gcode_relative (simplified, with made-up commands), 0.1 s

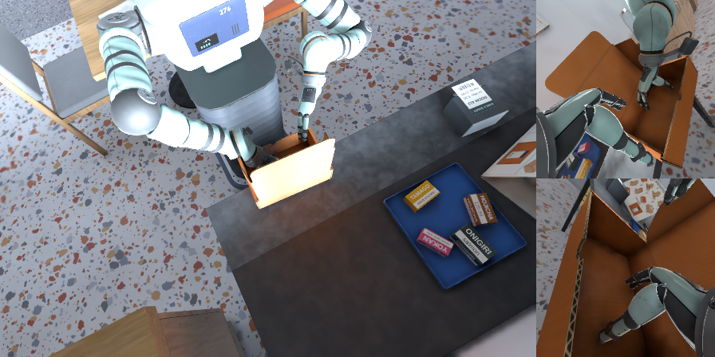R 464 -21 805, 9 1 -100, 68 73 7, 81, tips 13 -10 103, 18 89 104, 4 89 105. L 410 105 927, 14 -11 -98, -77 62 -18, 81, tips 12 10 103, 18 -87 105, 3 -89 105. Base. Camera 829 -126 1682, -39 7 -92, 45 88 -12

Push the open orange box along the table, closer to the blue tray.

T1 G91 G1 X0.7 Y0.5 Z-0.2 A1.0 B-0.2 C-4.5 S80.6
